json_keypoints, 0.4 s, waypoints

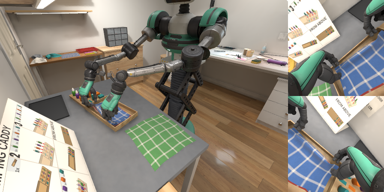R 660 -159 59, -19 0 -98, 95 24 -19, 25, tips 15 27 124, 24 67 126, 6 67 126, -10 41 66, -22 39 59. L 638 35 64, -17 -5 -98, -98 3 17, 25, tips 15 -27 124, 24 -67 126, 7 -67 126, -10 -40 66, -21 -39 60. Base. Camera 882 557 512, -57 -63 -52, -74 68 -2
{"right": {"points": [683.4, -158.6, 176.8, 638.9, -164.0, 63.2, 682.0, -153.2, 54.8], "thumb": [14.8, 26.7, 124.3], "index": [24.0, 67.0, 125.6], "middle": [5.7, 66.8, 125.7], "ring": [-10.2, 40.6, 65.9], "little": [-21.6, 39.1, 59.3]}, "left": {"points": [658.2, 40.7, 181.6, 615.1, 35.5, 67.4, 659.9, 34.3, 59.6], "thumb": [15.2, -26.6, 124.5], "index": [23.6, -66.9, 125.6], "middle": [6.5, -67.2, 125.6], "ring": [-10.0, -40.0, 65.8], "little": [-21.1, -38.8, 59.5]}, "base": [0.0, 0.0, 0.000]}

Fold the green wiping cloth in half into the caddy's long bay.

{"right": {"points": [629.3, -145.5, 251.8, 604.8, -145.3, 132.2, 648.5, -134.5, 131.7], "thumb": [14.7, 26.9, 124.2], "index": [24.1, 67.0, 125.6], "middle": [5.7, 66.6, 125.6], "ring": [-10.2, 40.7, 65.4], "little": [-21.0, 39.2, 59.0]}, "left": {"points": [608.9, 66.1, 256.7, 586.5, 60.4, 136.7, 632.4, 59.1, 137.0], "thumb": [15.1, -26.8, 123.9], "index": [24.0, -66.7, 125.7], "middle": [6.5, -67.3, 125.6], "ring": [-10.1, -40.2, 65.4], "little": [-20.8, -38.8, 59.4]}, "base": [0.0, 0.1, 0.000]}
